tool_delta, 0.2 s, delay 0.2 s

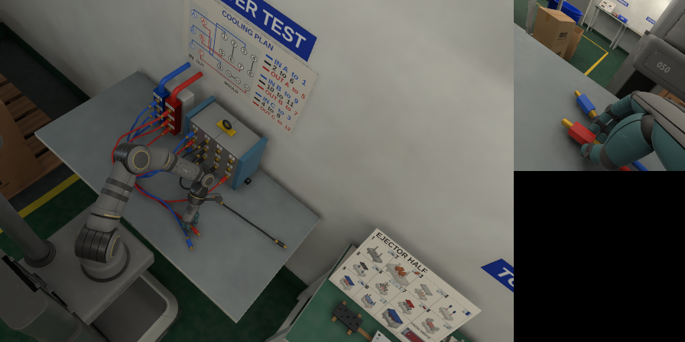R 15 1373 554, 17 96 -21, -61 -6 -79, 10, tips 13 26 104, 18 51 105, 3 47 106. Base. Camera 1392, 17 84 51, 98 -19 0

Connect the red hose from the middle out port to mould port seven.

R508469443511501482490t501515495i499491497m501492497
